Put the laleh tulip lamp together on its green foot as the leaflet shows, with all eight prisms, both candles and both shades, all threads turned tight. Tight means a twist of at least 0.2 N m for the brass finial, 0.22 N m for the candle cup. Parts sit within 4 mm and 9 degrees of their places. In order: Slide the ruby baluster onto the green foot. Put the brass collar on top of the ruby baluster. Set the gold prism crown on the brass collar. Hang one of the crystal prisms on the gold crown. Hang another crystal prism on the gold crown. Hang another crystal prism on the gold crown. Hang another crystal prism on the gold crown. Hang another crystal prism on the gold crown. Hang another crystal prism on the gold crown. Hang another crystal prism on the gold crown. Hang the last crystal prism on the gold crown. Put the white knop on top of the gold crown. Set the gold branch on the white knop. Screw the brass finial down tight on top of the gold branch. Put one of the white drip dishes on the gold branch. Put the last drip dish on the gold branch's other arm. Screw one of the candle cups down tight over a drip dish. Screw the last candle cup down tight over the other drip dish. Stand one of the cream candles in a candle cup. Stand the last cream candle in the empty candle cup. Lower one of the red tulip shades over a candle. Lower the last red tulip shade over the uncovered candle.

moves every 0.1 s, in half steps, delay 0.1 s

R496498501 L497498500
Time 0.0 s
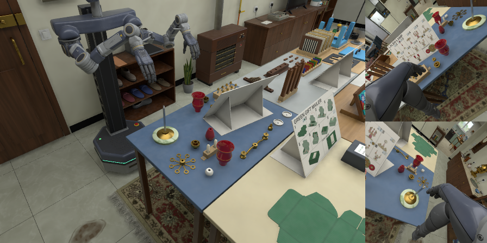C539 R455648540500600500557500418096t515488623i521606624m504606625r487607622l472604602e372634550 L511662642500600500443500582096t515512623i521394624m504394625r487393622l472396602e471664713

R496494501 L497494500
R498482501e501484502 L496482501e502484499
R498468501e501468502 L496466501e500468500
R496454501e501458502 L497454502e502456499
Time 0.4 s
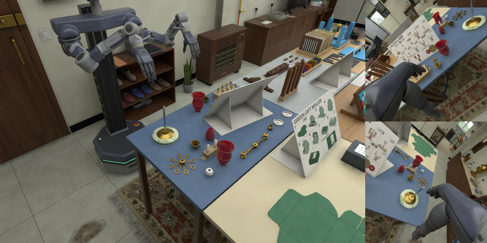C539 R455645540500600500557500418096t515488623i521606624m504606625r487607622l472604602e372633550 L511660642500600500443500582096t515512623i521394624m504394625r487393622l472396602e471662713

R496450501e502456503 L497448502e505454496
R496452501e504456502 L497450500e505456496
R496458501e501458502 L497458500e502460499
R497462500e500462500 L497462500e500462500
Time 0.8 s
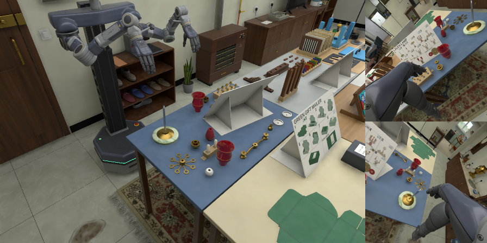C539 R455634540500600500557500418096t515488623i521606624m504606625r487607622l472604602e372623551 L511649642500600500443500582096t515512623i521394624m504394625r487393622l472396602e472652713

R497460500e501462502 L496460501e500462500
R497458502e501460502 L496458501e502462499
R497460502e501462502 L497460502e500464497
R496466501e500466500 L498466501e499466498
